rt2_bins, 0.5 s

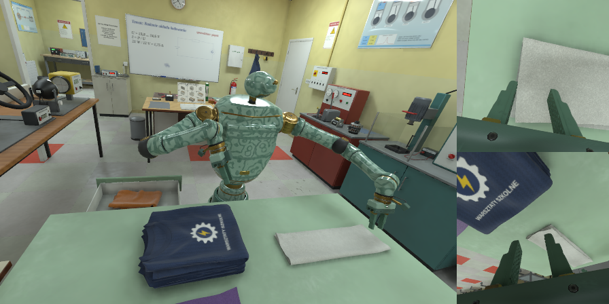R 420 -185 1020, 34 36 -87, -85 52 -12, 33. L 594 501 849, 27 -8 -96, -7 -100 7, 43. Base. Camera 1084 -417 1459, -87 28 -41, 25 96 13

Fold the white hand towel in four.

0 128 128 128 128 128 128 178 123 146 128 128 128 128 155 133 109 128
